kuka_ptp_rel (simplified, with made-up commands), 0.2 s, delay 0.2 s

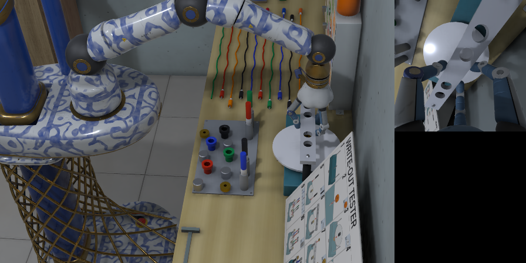R joints 1 58 -10 56 9 68 -8, 664 -59 129, -3 0 -100, 100 -4 -3, 46, tips 0 -36 147, 25 14 145, -25 14 145. Torso joints 574. Base. Camera 544 -1331 1302, -11 72 -68, 99 8 -7

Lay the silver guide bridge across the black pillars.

PTP_REL {A1 0.01, A2 0.36, A3 0.05, A4 0.16, A5 0.03, A6 -0.53, A7 -0.01}
GRIP(30.7)
